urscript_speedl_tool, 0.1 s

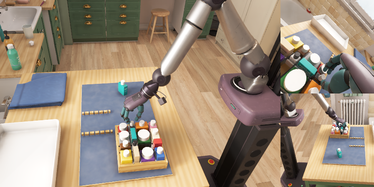R 8 751 750, -3 100 2, -96 -2 -29, 22, tips 15 28 124, 24 65 125, 7 65 125, -10 40 66, -22 39 60. Base. Camera 872, 4 63 78, 100 -6 0

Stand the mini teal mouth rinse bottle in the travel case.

speedl(in_tool([-0.127, -0.010, -0.034, -0.01, -0.02, 0.28]), a=5)
rq_move(184)
set_thumb([0.006, -0.041, 0.000])
set_index([0.000, 0.049, 0.000])
set_middle([0.000, 0.051, 0.000])
set_ring([0.000, 0.000, 0.000])
set_little([0.000, 0.000, 0.000])
set_base([0.000, 0.000, 0.00])
